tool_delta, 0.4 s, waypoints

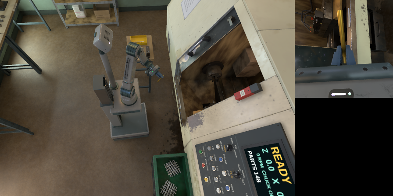R 158 1414 872, 75 37 -55, -50 86 -9, 9. Base. Camera 1545, 1 91 42, 100 -1 0

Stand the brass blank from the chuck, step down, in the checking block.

R464517435529490457491 B500500500
